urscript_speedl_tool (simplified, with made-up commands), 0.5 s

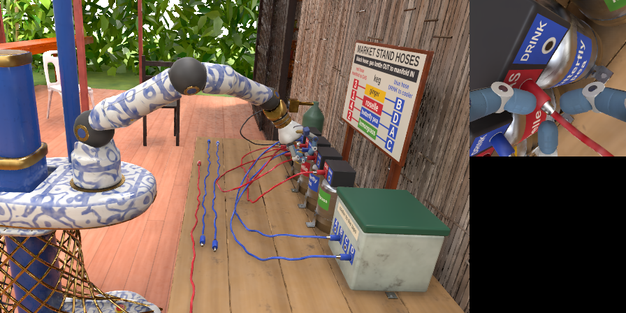R 281 425 1151, 62 78 4, -78 62 -4, 24, tips 0 -20 132, 17 10 132, -17 10 132. Base. Camera 606, 3 36 93, 100 -7 0

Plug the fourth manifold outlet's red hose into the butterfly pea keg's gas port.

speedl(in_tool([-0.001, 0.003, -0.020, 0.00, 0.00, 0.00]), a=5)
rq_move(194)
set_thumb([0.000, 0.001, 0.000])
set_index([0.000, -0.002, 0.002])
set_middle([0.003, -0.002, 0.000])
set_base([0.000, 0.000, 0.000])
